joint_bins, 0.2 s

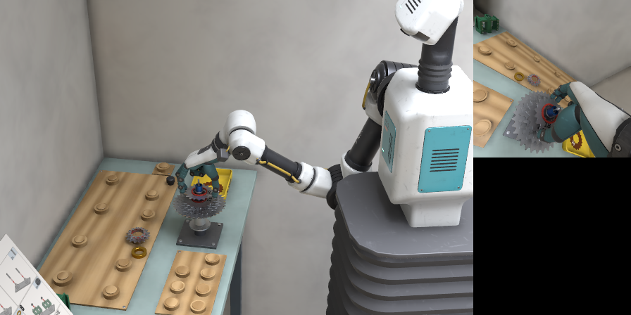R joints 12 9 115 -2 -89 20, 476 -297 142, 2 2 -100, 95 -32 2, 72, tips 17 3 125, 21 91 126, 3 90 126, -10 40 66, -21 39 60. Torso joints 366. Base. Camera 495 1291 1208, -6 -85 -52, -100 7 0

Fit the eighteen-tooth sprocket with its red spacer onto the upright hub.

129 123 126 120 127 132 152 128 128 128 128 128 128 128 128 128 128 128 128 128 128 128 128 128 128 128
